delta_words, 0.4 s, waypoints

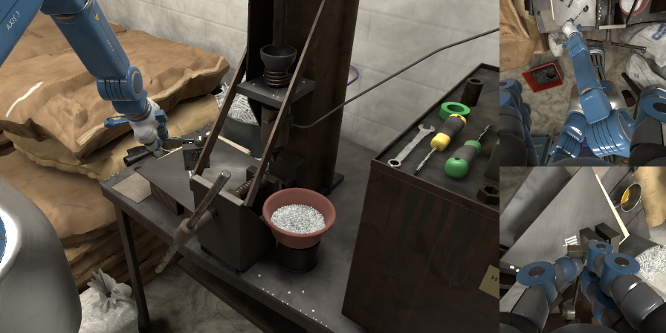R -223 566 909, 15 87 47, -7 -47 88, 0, tips 0 -11 115, 15 9 120, -15 7 119. L -224 20 819, 0 100 0, 75 0 -66, 115, tips 0 72 116, 15 -71 117, -15 -71 117. Camera 821, 0 58 81, 100 0 0

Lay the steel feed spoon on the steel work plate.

R right 16 down 73 away 9 tipaway 1 cw 6 tipleft 1t499513491i502483490m500487492 L up 1
